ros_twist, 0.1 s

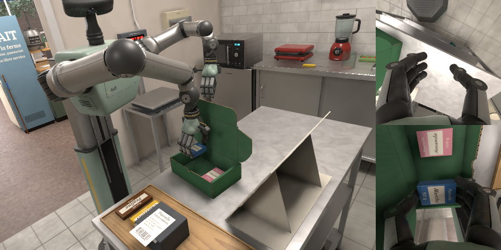R 456 -11 973, 1 1 -100, -42 -91 -1, 70, tips 0 -47 145, 23 41 147, 0 41 147, -23 41 147. L 401 334 1086, -1 -17 -99, 0 99 -17, 46, tips 0 33 145, 23 -31 146, 0 -31 147, -23 -31 146. Base. Camera 854 -799 1516, -42 79 -44, 90 42 -11

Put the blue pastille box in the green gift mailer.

right_twist: {linear: {x: 0.009, y: -0.013, z: -0.200}, angular: {x: -0.01, y: 0.01, z: -0.08}}
right_gripper: {position: 0.055}
right_thumb: {thumb_x: 0.000, thumb_y: 0.000, thumb_z: 0.000}
right_index: {index_x: 0.000, index_y: 0.000, index_z: 0.000}
right_middle: {middle_x: 0.000, middle_y: 0.000, middle_z: 0.000}
right_ring: {ring_x: 0.000, ring_y: 0.000, ring_z: 0.000}
left_twist: {linear: {x: 0.000, y: 0.000, z: 0.000}, angular: {x: 0.00, y: 0.00, z: 0.00}}
left_gripper: {position: 0.046}
left_thumb: {thumb_x: 0.000, thumb_y: 0.000, thumb_z: 0.000}
left_index: {index_x: 0.000, index_y: 0.000, index_z: 0.000}
left_middle: {middle_x: 0.000, middle_y: 0.000, middle_z: 0.000}
left_ring: {ring_x: 0.000, ring_y: 0.000, ring_z: 0.000}
cmd_vel: {linear: {x: 0.000, y: 0.000}, angular: {z: 0.00}}
